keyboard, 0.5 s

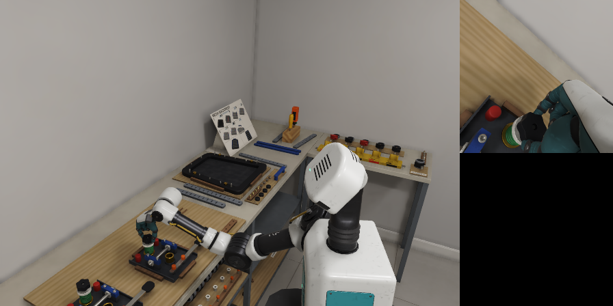R -302 880 1113, 0 100 0, -90 0 43, 20, tips 15 23 124, 15 70 125, 7 45 63, -10 41 57, -21 41 52. Base. Camera 1773, 1 42 91, 100 -2 0

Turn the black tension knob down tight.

> r1 e35 x15 little -1 2 -1
